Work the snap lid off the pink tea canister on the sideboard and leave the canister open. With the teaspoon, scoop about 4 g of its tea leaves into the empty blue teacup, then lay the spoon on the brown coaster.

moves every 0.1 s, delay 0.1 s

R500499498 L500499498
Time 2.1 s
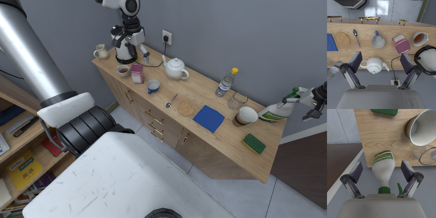C560 R648624316500600500422500563096e605529263 L472597377500600500422500563096e412512334

L504501501500502501500
L512504505499505503500
L525509514498512506500
L538516523496520510500
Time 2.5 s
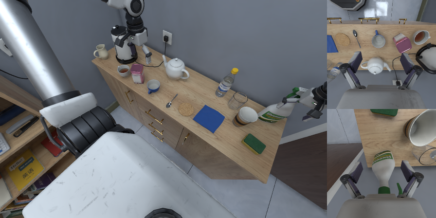C560 R648624316500600500422500563096e606529263 L475599379497600499425499566096e419509335

L538524531495527513500
L527532535494531515500
L503537537493533515500
L480539536493534515500
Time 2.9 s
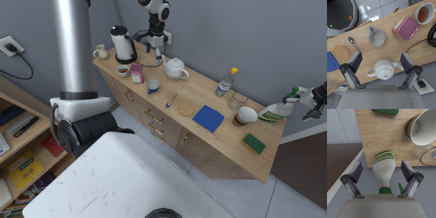C560 R647625316500600500422500563096e604529263 L486609392476597495456494590096e455507343

L459539533494533515500
L444538529496530514500
L446531522497523511500
L459521514498516508500
